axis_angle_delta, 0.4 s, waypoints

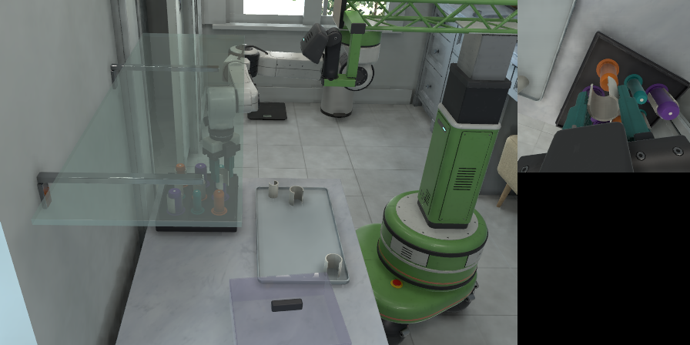R 750 382 167, -1 0 -100, 78 63 -1, 36. Base. Camera 679 1599 929, -2 -85 -53, -100 1 3

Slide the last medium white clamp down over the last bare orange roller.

position: 0.9 -0.1 -0.7; rotation: 0.60 -0.79 0.07 0.5; gripper: 2.7
base: 0.0 0.0 0.0
